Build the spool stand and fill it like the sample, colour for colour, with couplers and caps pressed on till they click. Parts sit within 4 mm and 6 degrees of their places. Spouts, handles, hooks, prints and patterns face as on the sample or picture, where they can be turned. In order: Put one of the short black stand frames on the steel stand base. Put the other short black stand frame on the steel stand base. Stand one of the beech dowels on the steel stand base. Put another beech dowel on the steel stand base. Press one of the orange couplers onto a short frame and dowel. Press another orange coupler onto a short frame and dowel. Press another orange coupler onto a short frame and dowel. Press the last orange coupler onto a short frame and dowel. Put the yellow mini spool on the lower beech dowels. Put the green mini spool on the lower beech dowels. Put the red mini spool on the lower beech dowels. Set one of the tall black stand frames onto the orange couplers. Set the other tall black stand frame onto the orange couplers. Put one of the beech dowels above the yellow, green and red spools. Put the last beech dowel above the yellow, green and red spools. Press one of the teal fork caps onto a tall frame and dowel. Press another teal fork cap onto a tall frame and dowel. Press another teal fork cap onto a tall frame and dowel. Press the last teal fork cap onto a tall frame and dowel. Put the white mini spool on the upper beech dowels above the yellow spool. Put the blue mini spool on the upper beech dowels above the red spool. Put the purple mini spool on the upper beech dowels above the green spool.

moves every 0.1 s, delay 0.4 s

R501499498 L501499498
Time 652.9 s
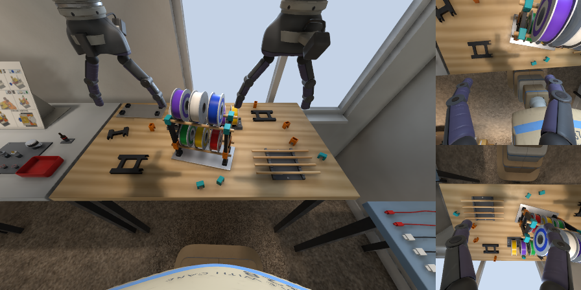C549 R532544323500600500400500504126t500426646i500574647e560480272 L451546328500600500600500496126t500575646i500426647e427479277

hold
R501500499 L500500499
Re503497506 Le497497505
Re507494508 Le494494506
R500500498e508493508 Le493494507
Re508492508 Le493494507
Re508491509 Le493492507
Re508490510 Le493491508
Re509490511 Le493490509
Re508490511 Le493490509
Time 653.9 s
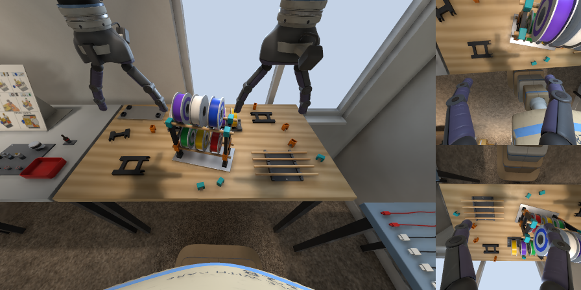C549 R532548324500600500400500504126t500426646i500574647e563481275 L451550329500600500600500496126t500575646i500426647e424480279

Re507490510 Le494490508
Re506490509 Le495490508
Re505490509 Le496491508
Re504490509 Le496491508
Re504490509 Le497490508
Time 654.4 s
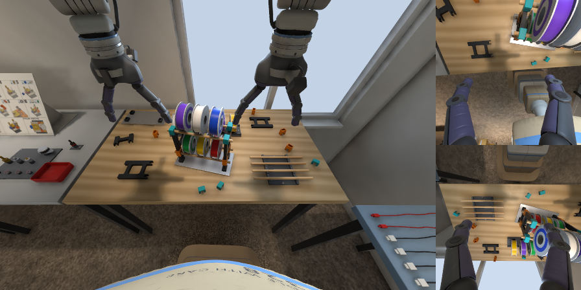C549 R532559325500600500400500504126t500426646i500574647e569485281 L451561330500600500600500496126t500575646i500426647e419485284

Re503491509 Le497490508
R501498498e502492508 Le498492507
Re501494506 L501498498e499494506
Re500495505 Le500495505
hold
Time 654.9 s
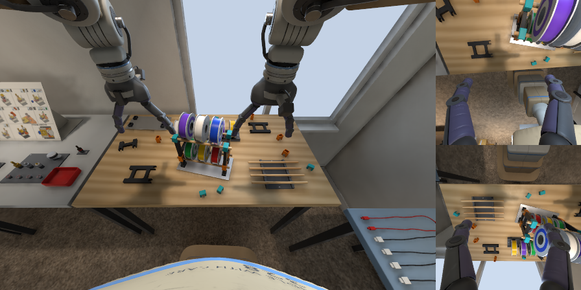C549 R532569326500600500400500504126t500426646i500574647e572490285 L451571331500600500600500496126t500575646i500426647e416490288

R501498499e499498503 Le501498503
hold
hold
hold
hold
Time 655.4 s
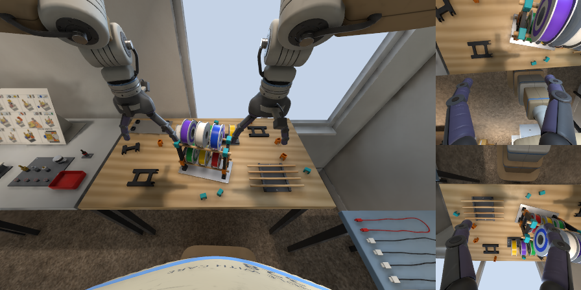C549 R532577326500600500400500504126t500426646i500574647e573493289 L452578331500600500600500496126t500575646i500426647e415493291

R505497496t500508500i500492500 Lt500492500i500508500
R510497493500499501500t500512500i500488500 Lt500488500i500512500
R516497489499496502500t500511500i500489500 Lt500489500i500511500
R523496485499493502500t500508499i500490499 Lt500492500i500511500
R532493480498488501500t500506500i500489500 Lt500494500i500511500
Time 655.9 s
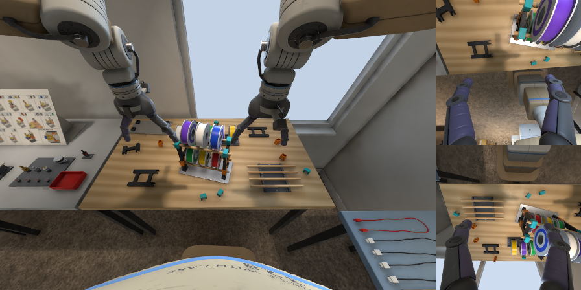C549 R533577326500600500400500504126t500426646i500573647e573494289 L451579331500600500600500496126t500574646i500426647e415493291

R539492476497484500500t500505500i500489500 Lt500495500i500511500
R541493475497483501500t500506500i500488500 Lt500494500i500511500
R538495478497484501500t500507500i500489500 Lt500493500i500511500
R531499484498488500500t500508500i500489500e521497486 L500498499t500492500i500511500
R523502489499492499500t500508500i500488500 Lt500492500i500511500
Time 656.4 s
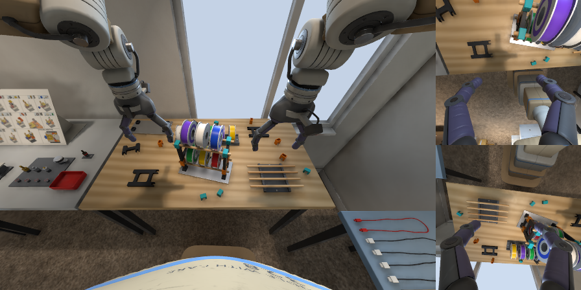C549 R545575318498600498401498489096t500442646i500554647e586492285 L451579331500600500600500496096t500558646i500446647e415493291

R515503493499494499500t500508500i500488500 Lt500492500i500512500
R510502496499496499500t500508500i500490500 Lt500492500i500512500
R506501497t500508500i500495500 Lt500492500i500512500
Rt500511500i500497500 Lt500489500i500513500
Rt500501500i500497500 Lt500488500i500511500
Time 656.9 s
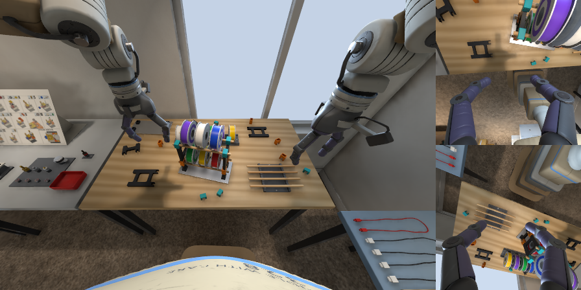C549 R562575310498600494406496466067t500453646i500537647e602490276 L451579331500600500600500496068t500547646i500462647e415493291

Rt500509498i500484496 Lt500488500i500506500
R499498499t500505500i500499500 Lt500487499i500504499
Lt500495499i500508498
R499498498t500501501 L499498498t500487495i500522491
R499497498t500501500 L499498497t500496499i500505499
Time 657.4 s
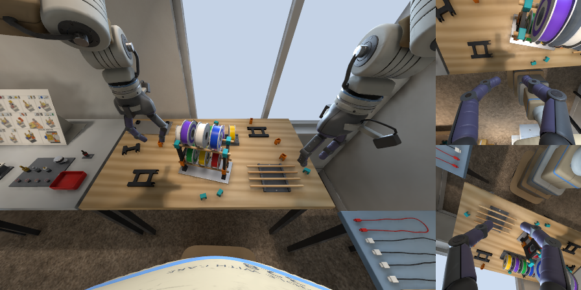C549 R564576309499600493407496464048t500464646i500529647e604490276 L451579331500600500600500496035t500531647i500480647e415493291

Lt500489497i500511495
Ri500501500 Lt500502503i500488505
hold
Li500488504
B501500502
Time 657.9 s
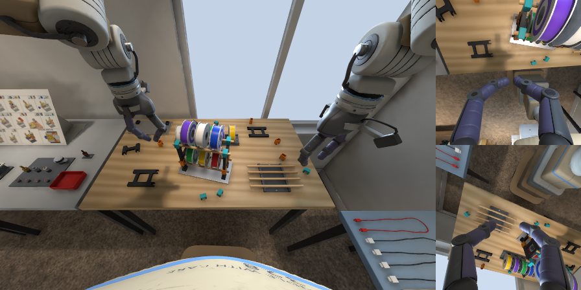C549 R564575309499600493407496464041t500470646i500528647e604490276 L451579331500600500600500496007t500517644i500493643e414493291

Lt500501500 B503502507
B507504516
B511507526
B514509534
B517511542
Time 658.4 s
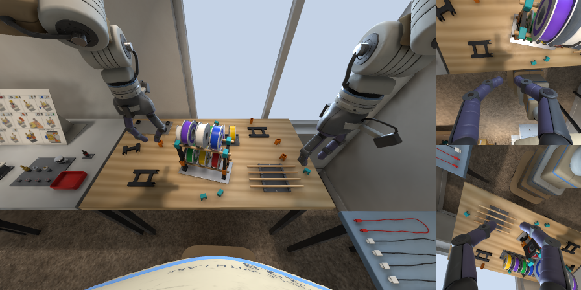C549 R564575309499600493407496464042t500470646i500529647e604490275 L451579331500600500600500496019t500518646i500482647e414493291

B520513550
B523515557
B526517563
B528518569
B530519573
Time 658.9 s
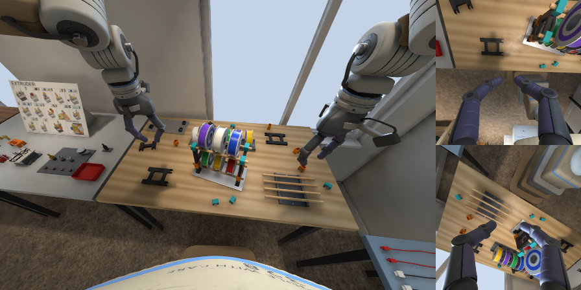C549 R564575309499600493407496464042t500470646i500529647e604490276 L451579331500600500600500496020t500519646i500482647e414493291

B531521576
B532522578
B532522580
B532521579
B532522579
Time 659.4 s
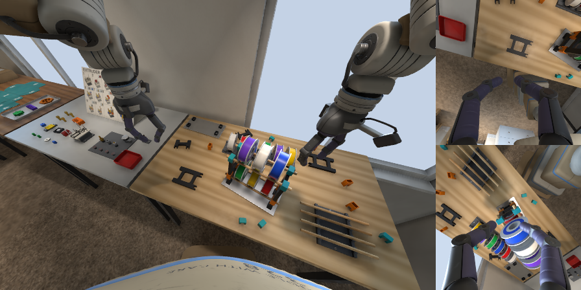C549 R564575309499600493407496464042t500470646i500529647e606490271 L451579331500600500600500496020t500519646i500482647e417493292

B531521578
B529520574
B529520572
B527518565
B525516560
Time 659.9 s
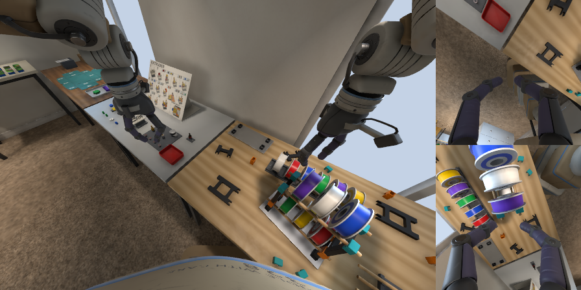C549 R564575308499600493407496464042t500470646i500529647e604490275 L451579331500600500600500496020t500519646i500482647e414493290

B522514554
B518512545
B515510537
B512507530
B509505521
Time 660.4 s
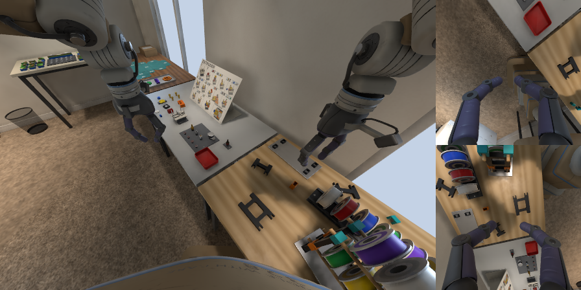C549 R564575308499600493407496464042t500470646i500529647e606490272 L451579331500600500600500496020t500519646i500482647e416493291

B505503512
hold
hold
L501498498
hold
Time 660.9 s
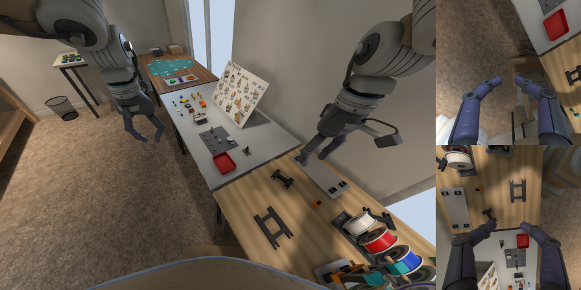C549 R564575308499600493407496464042t500470646i500529647e605490274 L451579331500600500600500496020t500519646i500482647e415493291

hold
hold
hold
hold
R504502498
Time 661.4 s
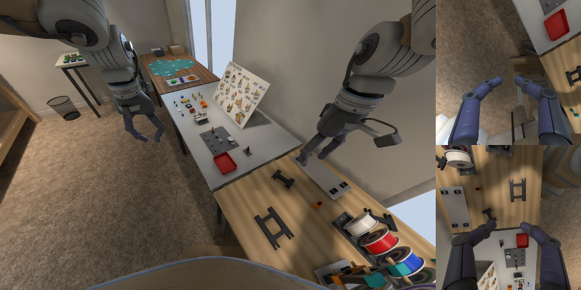C549 R564575309499600493407496464042t500470646i500529647e604490276 L451579331500600500600500496020t500519646i500482647e414493291

R510506498500499500500
R518511498500497499500
R526517498500495498500
R535523497500491497500
R544528496500488496500
R547530496499487495500e521522501
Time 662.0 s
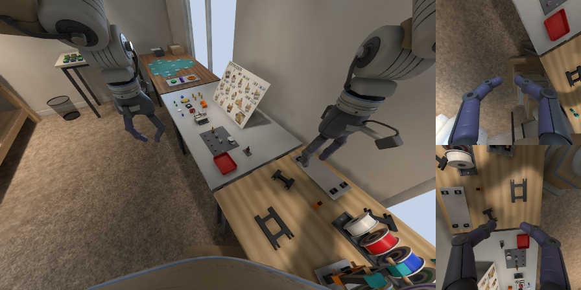C549 R566577309499600493407496464042t500470646i500529647e606491275 L451579331500600500600500496020t500519646i500482647e415493291

R548531496499487495500
R548531496499487495500
R549532496499487494500
R549531496499487494500e518526498
R548530495498488494500
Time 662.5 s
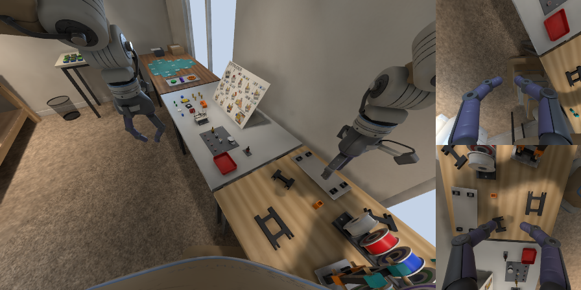C549 R587591308505600492415501447042t500470646i500529647e616500275 L451579331500600500600500496020t500519646i500482647e414493291

R550530494498488494500e515527496
R549528494497487493500e514527495
R550527492496487492500e513528495
R549526490496488492500e512528494
R549527488495488491500e510528494
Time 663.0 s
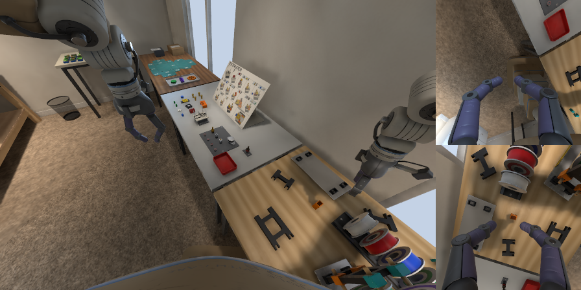C549 R614609305516598491430505428042t500470646i500529647e627513272 L451579331500600500600500496020t500519646i500482647e414493291

R547528487494487491500e507528496
R542530486493487490500e504531500
R535532486494488490500e501531502 Le503501502
R524532488495491492500e497527505
R514528492497494494500e495524507
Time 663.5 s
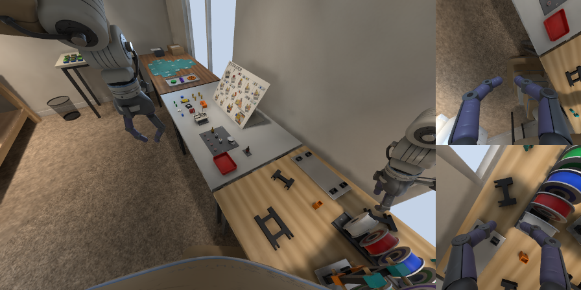C549 R642625300531594488450505413042t500470646i500529647e634528268 L451579331500600500600500496020t500519646i500482647e414493291

R505521496499497497500e496517505
R501514498e497513503
R500506499
hold
hold
